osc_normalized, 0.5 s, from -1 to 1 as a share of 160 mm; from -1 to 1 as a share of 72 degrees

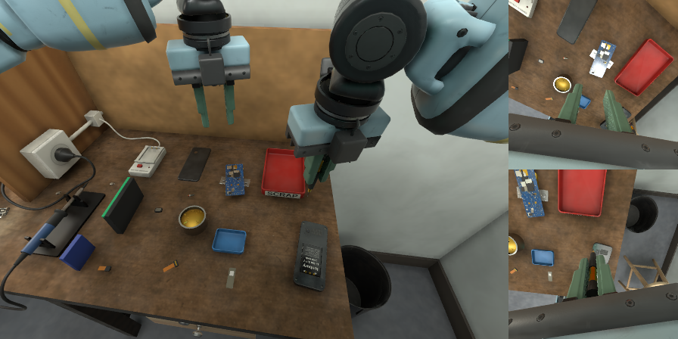R 494 -54 152, 9 4 -99, 34 -94 0, 12. L 568 122 196, 0 0 -100, 35 -94 0, 32. Base. Head 8 45. Camera 236 11 410, 70 10 -71, 14 -99 0

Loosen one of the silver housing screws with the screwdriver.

[-0.029, -0.008, -0.266, -0.013, 0.071, -0.200, 1.00, 0.000, 0.000, 0.000, 0.000, 0.000, 0.000, 0.41, 0.000, 0.000, 0.000, 0.000, 0.000]
